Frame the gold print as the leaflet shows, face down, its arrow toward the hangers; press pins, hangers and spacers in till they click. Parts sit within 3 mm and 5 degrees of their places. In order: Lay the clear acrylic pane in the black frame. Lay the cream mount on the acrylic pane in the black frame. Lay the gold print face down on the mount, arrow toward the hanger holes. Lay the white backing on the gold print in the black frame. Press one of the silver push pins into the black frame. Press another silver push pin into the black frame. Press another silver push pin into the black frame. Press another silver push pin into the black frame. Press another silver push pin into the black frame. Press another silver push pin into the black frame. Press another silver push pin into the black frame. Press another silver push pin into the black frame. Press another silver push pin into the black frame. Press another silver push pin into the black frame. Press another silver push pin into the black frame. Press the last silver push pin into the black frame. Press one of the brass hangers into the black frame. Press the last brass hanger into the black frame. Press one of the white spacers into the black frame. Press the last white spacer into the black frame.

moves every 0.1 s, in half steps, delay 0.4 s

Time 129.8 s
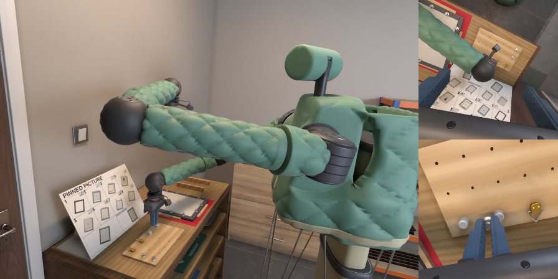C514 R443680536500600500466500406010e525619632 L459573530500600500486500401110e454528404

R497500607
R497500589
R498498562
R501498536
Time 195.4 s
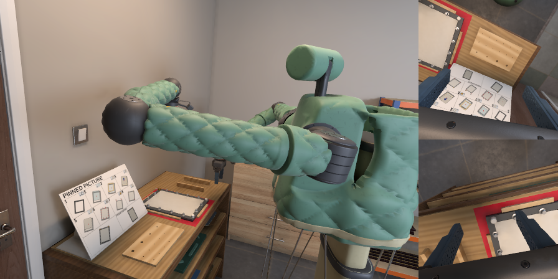C514 R522654614500600500466500406080e619552680 L459573530500600500486500401110e454529404

hold
hold
hold
hold
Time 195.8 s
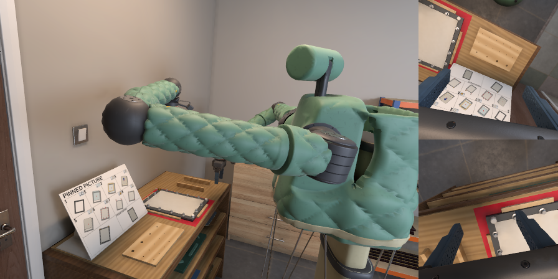C514 R522654614500600500466500406080e619552680 L459573530500600500486500401110e454529404

done
